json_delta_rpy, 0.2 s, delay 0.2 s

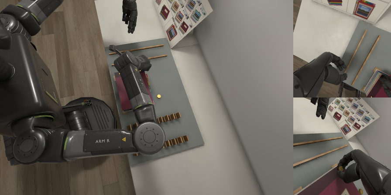R 487 4 881, -1 1 -100, 94 35 -1, 11, tips 15 33 123, 24 58 125, 6 59 125, -10 41 57, -21 41 52. L 519 201 947, -44 -59 -67, -42 -53 74, 15, tips 15 -32 125, 24 -62 126, 6 -62 126, -10 -41 66, -21 -40 59. Base. Camera 292 -347 1592, 22 25 -94, 90 -42 9

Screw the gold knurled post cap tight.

{"right": {"position": {"x": 0.0, "y": -0.3, "z": 0.7}, "rotation": {"roll": -0.1, "pitch": 0.1, "yaw": -21.5}, "grip": 0.00, "ring": {"ring_x": 0.3, "ring_y": 1.7, "ring_z": -0.7}}, "left": {"grip": 0.15}}
